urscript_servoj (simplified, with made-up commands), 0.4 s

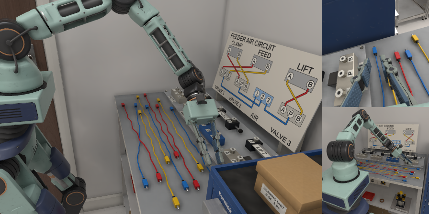R joints -15 66 -28 86 -42 41 -53, 577 -263 63, 0 -79 -62, -100 0 0, 26. Torso joints 400. Base. Camera 272 -794 504, 23 87 -43, 97 -25 2
servoj([-0.2606, 1.1582, -0.4959, 1.5040, -0.7399, 0.7101, -0.9226])
rq_move(207)
set_torso([0.400])
set_base([0.000, 0.000, 0.0000])

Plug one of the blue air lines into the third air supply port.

servoj([-0.1748, 1.2046, -0.4991, 1.4486, -0.7480, 0.6719, -0.9485])
rq_move(216)
set_base([0.000, 0.000, 0.0001])
